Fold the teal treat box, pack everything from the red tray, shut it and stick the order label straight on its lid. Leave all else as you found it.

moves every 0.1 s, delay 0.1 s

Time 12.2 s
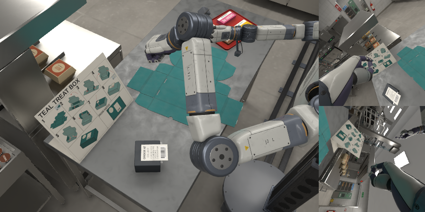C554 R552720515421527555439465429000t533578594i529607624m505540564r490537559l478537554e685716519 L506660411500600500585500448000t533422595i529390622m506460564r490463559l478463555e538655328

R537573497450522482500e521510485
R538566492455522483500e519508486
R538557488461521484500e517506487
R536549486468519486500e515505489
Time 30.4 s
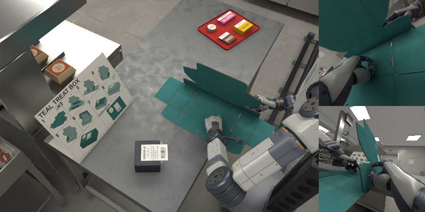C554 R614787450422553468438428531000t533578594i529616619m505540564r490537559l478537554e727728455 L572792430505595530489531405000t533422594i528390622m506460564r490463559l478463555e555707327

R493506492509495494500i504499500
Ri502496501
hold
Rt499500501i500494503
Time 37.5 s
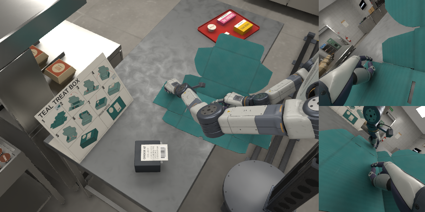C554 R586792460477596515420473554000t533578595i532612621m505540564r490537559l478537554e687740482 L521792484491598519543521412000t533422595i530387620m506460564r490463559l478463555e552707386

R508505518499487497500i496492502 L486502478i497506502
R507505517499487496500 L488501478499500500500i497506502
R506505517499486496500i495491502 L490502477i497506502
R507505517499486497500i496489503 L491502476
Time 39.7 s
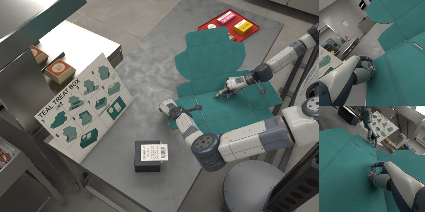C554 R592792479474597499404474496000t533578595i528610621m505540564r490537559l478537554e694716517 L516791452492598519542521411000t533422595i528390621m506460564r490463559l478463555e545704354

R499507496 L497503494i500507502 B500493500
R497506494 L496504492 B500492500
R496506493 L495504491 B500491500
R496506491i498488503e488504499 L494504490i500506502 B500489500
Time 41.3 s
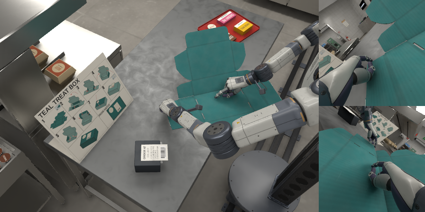C554 R593792479474597499403474495000t533578595i529610621m505540564r490537559l478537554e693726527 L516791452491598519542521412000t533422595i529391622m506460564r490463559l478463555e555698363

R495506489501501497500e487505495 L493504488i500504502 B500485501
R495506490 L493504489i500504501 B500486501
R495506491 L494503490 B500488500
R496506492 L495504490498501500500i500503501 B500489500
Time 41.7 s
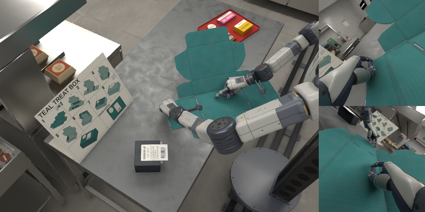C554 R593792479474597499403474496000t533578595i529611621m505540564r490537559l478537554e692728530 L516791452491598519542521412000t533422595i529391622m506460564r490463559l478463555e558696366

R497506494i497486504 L495504492i500503501 B500490500
R498506494 L496503493 B500491500
R498506496 L497503495 B500493500
R499506498 L498503496 B500495500
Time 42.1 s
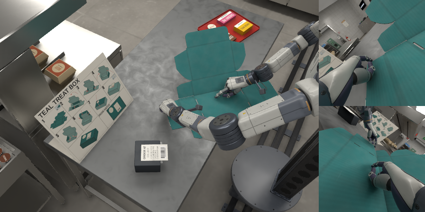C554 R593792479474597499403474496000t533578595i529610621m505540564r490537559l478537554e692730532 L516791452491598519542521412000t533422595i528391622m506460564r490463559l478463555e560695369

R500506499 L499503497 B500497500
B500498500
Ri497486505 L500503500
hold
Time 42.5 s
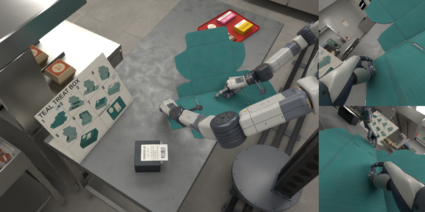C554 R593792480474597499403474495000t533578595i529610621m505540564r490537559l478537554e692731532 L516791452491598519542521411000t533422595i528390621m506460564r490463559l478463555e560694370

hold
R502507502
Ri497485504 Li501503501
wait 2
R501501502500499500500i498486503 L502501498500500500500
R503501504500497500500i498488503 L504500495
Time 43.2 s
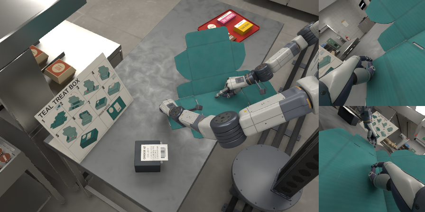C554 R593791479474597499404474495000t533578595i528609622m505540564r490537559l478537554e692731532 L516791452491598519542521411000t533422595i529390621m506460564r490463559l478463555e560694370

R505502508500494498500i498490502 L506501488
R505503512501491498500i499492502 L508501481
R504503514501488498500i499493502 L510501475
R504504513501486498500i499495501 L513502472499501500500
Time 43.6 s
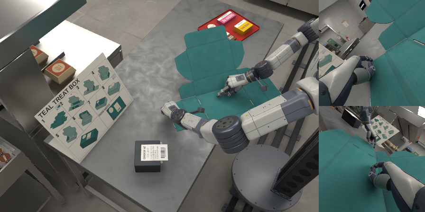C554 R594791482473596496405473487000t533578595i527603623m505540564r490537559l478537554e693728537 L519791447491598519542521412000t533422595i530390621m506460564r490463559l478463555e562695364

R504504514501486498500 L516502471i499504502
R504504513501486498500i499495501 L518502472500501499500
R503503513501486498500i500498501 L521502473i498504502
R503503513501486498500i500499501 L522501473
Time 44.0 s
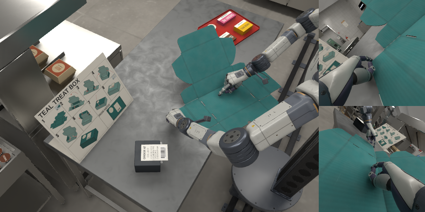C554 R595791487474596492409473468000t533578595i527604623m505540564r490537559l478537554e689719546 L525791436491598519541521411000t533422595i529389621m506460564r490463559l478463555e567694352

R502503513501486499500 L524502474499501500500i499504501
R502503511501486499500i500498500 L525502476i500503501
R502503511501486498500 L527502478i501504501
R502502510501486498500i500498500 L527502480i501505502
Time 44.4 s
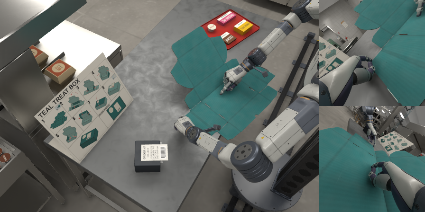C554 R596791491476596488417473450000t533578595i528607622m505540564r490537559l478537554e682709554 L535791425491598518540520411000t533422595i528389621m506460564r490463559l478463555e575694340

R501502509501487499500 L526502482500501499500
R501502508501489499500i499498501 L523502485
R501502506501492499500i499498501 L517502490i501505501
R500502504501495499500 L511502495
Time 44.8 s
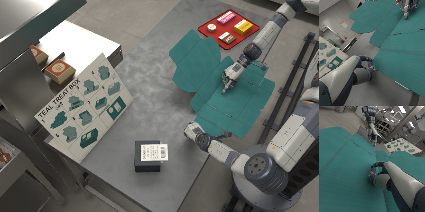C554 R596791494479597484428474436000t533578595i529609621m505540564r490537559l478537554e672699558 L546791418492598519540520411000t533422595i528390621m506460564r490463559l478463555e584695332

L505502498
hold
L501502500
hold
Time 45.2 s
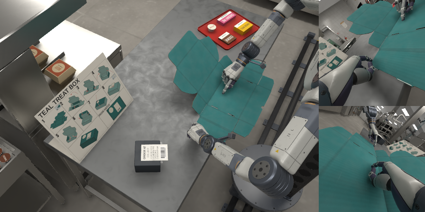C554 R596791495480597484431475432000t533578595i529610621m505540564r490537559l478537554e669696558 L548791416492598519540520411000t533422595i529390621m506460564r490463559l478463555e586695330

R501500500i499497502 L501501500
R501494500 L501494501
R501486500500500499500 L501487501500501500500
R501478500i500499500 L504483501501503500500i500501501
R504475500500499499500i501502499 L509484501504507500500i500497499
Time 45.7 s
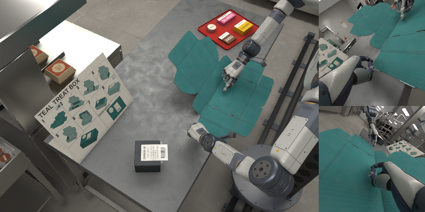C554 R596787496481597484431475432000t533578595i528607623m505540564r490537559l478537554e669694559 L549788416492598519539520410000t533422595i529394622m506460564r490463559l478463555e586693329

R510481502501497499500i501503498 L517489501508513499500
R516490504501496498500 L526495502512519499500
R520501505500495498500 L532498503514524499500i500499500
R520508505500495498500 L537499505516527498500
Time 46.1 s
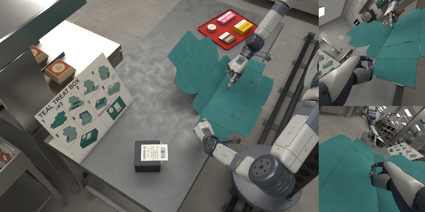C554 R601781497483597484433477429000t533578595i529609621m505540564r490537559l478537554e669685563 L558784418498595532519532407000t533422595i529391621m506460564r490463559l478463555e584688328

R515517504500496498500 L540498508517528498500
R507522502 L543498509517525500500
R502522500 L548499508515515504500
R500518500 L553500507513502508500
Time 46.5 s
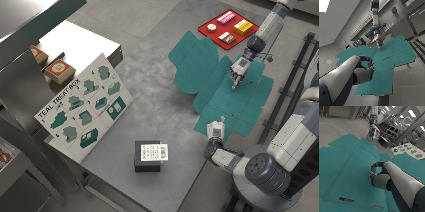C554 R607788498486598483436478427000t533578595i529610621m505540564r490537559l478537554e670687563 L575782422513585552486553417000t533422595i529390622m506460564r490463559l478463555e583692331

R500513500 L554501505511491511500
R501510500 L549502502508485512500e536513481
R502511500 L546503500506482513500e543517483
R500510500i500498501 L545504502507480513500
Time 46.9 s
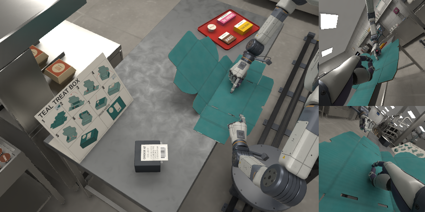C554 R607792498485597482436476427000t533578595i529613619m505540564r490537559l478537554e670691561 L596782425492577563487562423000t533422595i529390622m506460564r490463559l478463555e594697325

Ri500498502 L548506502507478514500
Ri500497502 L551506502507477515500
Ri500494503 L553506502507476516500
Ri500491504 L554506504507476516500
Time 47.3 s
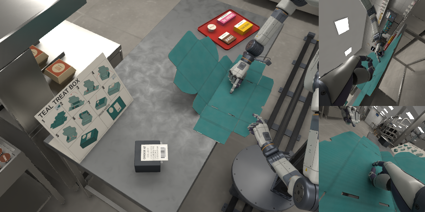C554 R606793498484597481436475427000t533578595i529618618m505540564r490537559l478537554e671693561 L615784426457565562498569427000t533422595i529390622m506460564r490463559l478463555e621708321

R501506500 L543505504506481513500
Ri500490505 L529504504504487508500
Ri500489505 L514502503502493504500
Ri500488505
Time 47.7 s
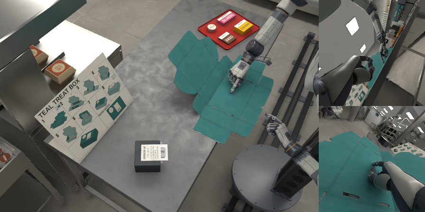C554 R606793498484597480436475427000t533578595i529618618m505540564r490537559l478537554e671693560 L631785427433552552505574433000t533422595i529390622m506460564r490463559l478463555e649718329

Ri499486506
Ri499485506
Ri499484506 L499501500
Ri499484506 L499508501
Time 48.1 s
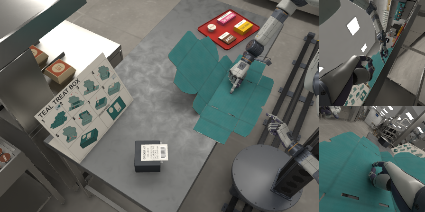C554 R606792498484597480436475427000t533578595i529616619m505540564r490537559l478537554e671693561 L631785427432551552505574433000t533422595i529390622m506460564r490463559l478463555e651718330

Ri499483506 L498517501
Ri499482506 L498528502
Ri499482506 L498537502
Ri499481506 L497537503e497522525
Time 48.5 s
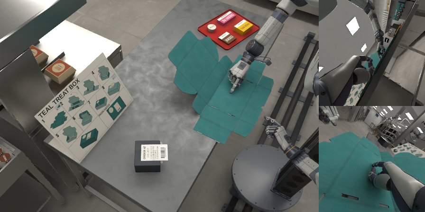C554 R606792498484597480436474427000t533578595i529615620m505540564r490537559l478537554e671693561 L631794428432551552505574433000t533422595i529390622m506460564r490463559l478463555e651722334

Ri499480506 L494532505500500499500
Ri499480506 L488520508
Ri499479506 L481509512
Ri498478506 L481499512
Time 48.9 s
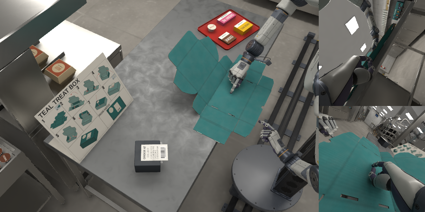C554 R606792498484597480436474427000t533578595i529613620m505540564r490537559l478537554e671693561 L627805430432551553505574433000t533422595i529390622m506460564r490463559l478463555e650730343

L485491510
Ri498477505 L491481505
Ri498477505 L495473503
Ri498476505 L494470504i499499499
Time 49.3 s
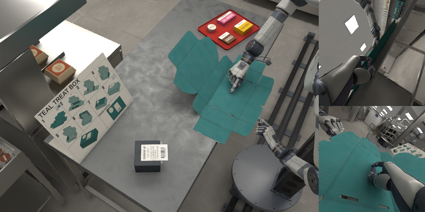C554 R606792497484597480436474427000t533578595i529612620m505540564r490537559l478537554e671693561 L622800433432552552505574433000t533422595i530392622m506460564r490463559l478463555e647729342

L490470507i498497499
L485472509e493492489
Ri498476505 L481476512i497494498e491495492
L476481515i497493498e490499498
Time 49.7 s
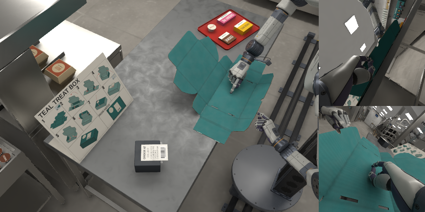C554 R606792497484597480436474427000t533578595i528611621m505540564r490537559l478537554e671693561 L618789436432552552505573432000t533422595i531397623m506460564r490463559l478463555e646724335

Ri499477505 L473485517i497492497e491503502
L471491518i496491497e490506506
Ri500477506 L471498518i496490497e490510510
L471506518i496491497e489512514
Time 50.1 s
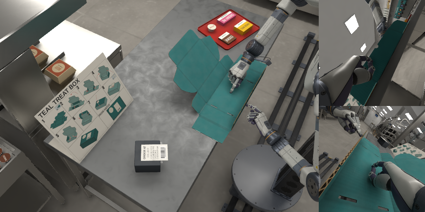C554 R606792497484597480436474428000t533578595i528610621m505540564r490537559l478537554e671693561 L608784442432552553504574433000t533422595i529392622m506460564r490463559l478463555e642725335

Ri500476506 L473512517i498493497e489513517
L478514514e490512517
Ri500477505 L483515511i499499499
L490511507i500499500
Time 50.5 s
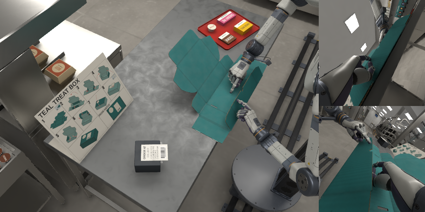C554 R606792497484597480436474428000t533578595i528609622m505540564r490537559l478537554e671693561 L598788447432551553504575434000t533422595i527383618m506460564r490463559l478463555e637729341

L496505503i500504502
L501499497
L507494492i500508504
L514490483i501507503
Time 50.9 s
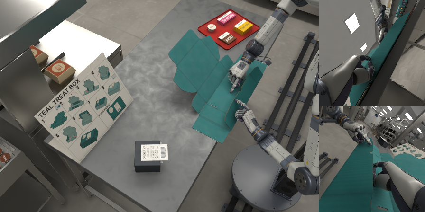C554 R606792497484596479436474428000t533578595i529609622m505540564r490537559l478537554e671693561 L598788447432551553504575434000t533422594i527383618m506460564r490463559l478463555e636730342

L521489475i501505502
Ri499478505 L525494469i501507503
L526502468i500506502
L521508470499502499500i500505502
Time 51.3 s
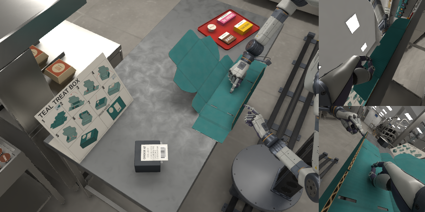C554 R606792497484596479436474428000t533578595i529609622m505540564r490537559l478537554e671693561 L607784437432551553505574433000t533422594i529390621m506460564r490463559l478463555e641724334

L513510474497506498500i500501500
L502508473493514495500i500498499e466478479
L494505470490521492500e445468475
L487502471489524491500
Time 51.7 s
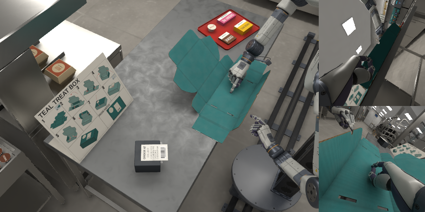C554 R606792497484596479436474428000t533578595i529609622m505540564r490537559l478537554e671693561 L612787425443558558499570428000t533422594i529392622m506460564r490463559l478463555e636717326

Ri500479504 L485502475489523492500i500499500
L476501480488519495500
L465499484487516498500
L461498488487512500500
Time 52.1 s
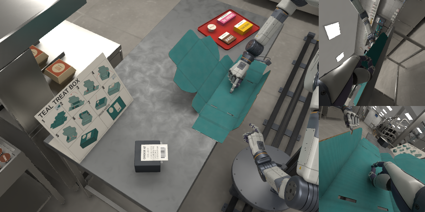C554 R606792497484596480436474428000t533578595i529609621m505540564r490537559l478537554e671693561 L605788414467573560482558420000t533422594i529390621m506460564r490463559l478463555e612702319

L462497493489509501500
L469494504494506500500
L473490514
Ri499479505 L477488523499500500500
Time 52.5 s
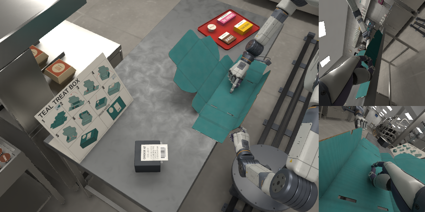C554 R605792497484597480436474428000t533578595i529609621m505540564r490537559l478537554e671693561 L590787413474580554472548417000t533422594i529390621m506460564r490463559l478463555e599693320

L479489528499500500500
L482491534500503500500
L487495537501507501500
L493499541501513501500
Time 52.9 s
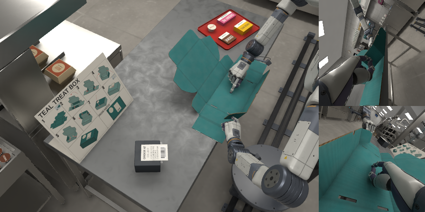C554 R606792497484597480436474428000t533578595i529610621m505540564r490537559l478537554e671693561 L582782425476580555469547417000t533422594i529391622m506460564r490463559l478463555e594694324

Ri500479506 L499501542501518501500
L506503540501521501500i500499499
L514506535501522501500
L520508529500522501500i500498499
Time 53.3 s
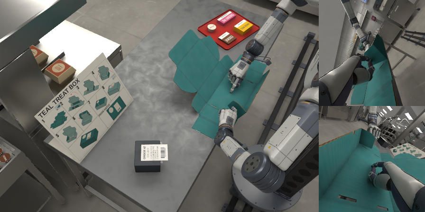C554 R606792498484597480436474428000t533578595i529610622m505540564r490537559l478537554e672693561 L583783442489579561448548429000t533422594i528391621m506460564r490463559l478463555e583700336

L524509522500521501500i500499500
L522509514500518501500
Ri499479505 L518508508500513500500i501499500
L510505504500508500500
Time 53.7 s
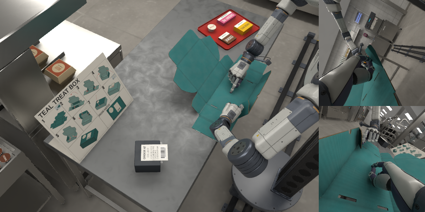C554 R606792498484596479436474428000t533578595i529610622m505540564r490537559l478537554e672693561 L593787450505578562429547447000t533422594i528390621m506460564r490463559l478463555e575704349

hold
Ri500480505 L497494498500497500500
Ri500480504 L494487495500493499500
L491478492500489499500
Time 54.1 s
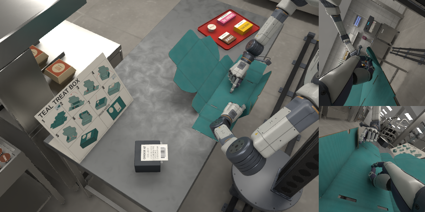C554 R606792498484596479436474428000t533578595i529610622m505540564r490537559l478537554e672693561 L594786450506578562429547448000t533422594i529389621m506460564r490463559l478463555e574704351

Ri499480504 L488471490499487499500
L487466494499489500500
L488463501500492500500i500501500
L491469505
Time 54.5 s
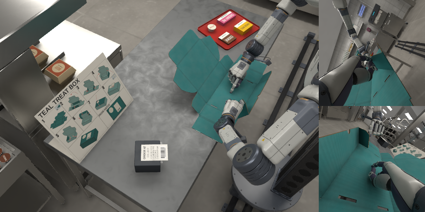C554 R606792497484597480436474428000t533578595i529610621m505540564r490537559l478537554e671693561 L589773446497579562438547437000t533422594i529390621m506460564r490463559l478463555e576696341

L493478505500497500500
L495489503
L498496502
Ri500479505
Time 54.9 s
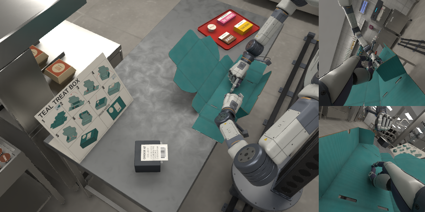C554 R606792498484597480436474428000t533578595i529610621m505540564r490537559l478537554e671693561 L587765448495579562441547435000t533422594i529391621m506460564r490463559l478463555e575691338

hold
hold
hold
L498501497498497496500
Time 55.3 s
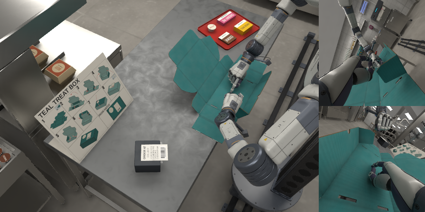C554 R606792498484597480436474428000t533578595i529610621m505540564r490537559l478537554e671693561 L587765448495579562441547435000t533422594i529391621m506460564r490463559l478463555e575691338

Ri499479506 L496502493495494491500
L494502487492489484500
L492502482489484478500
L490502478486480472500
